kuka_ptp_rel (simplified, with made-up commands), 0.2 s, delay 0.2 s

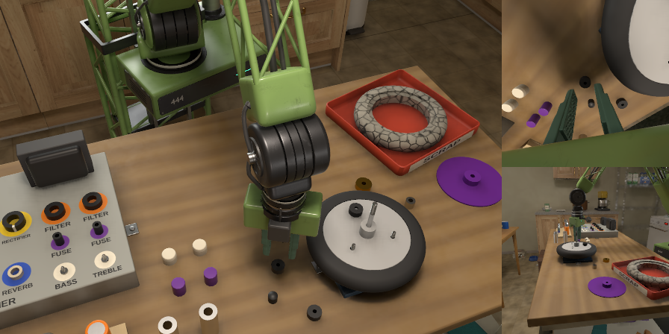R joints 15 33 113 0 35 30, 746 -185 51, 0 0 -100, 72 70 0, 31. Torso joints 567. Base. Camera 1106 -507 769, -55 40 -73, 58 81 0

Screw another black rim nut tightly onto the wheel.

PTP_REL {A1 -0.01, A2 0.12, A3 0.20, A4 0.03, A5 -0.38, A6 -9.42}
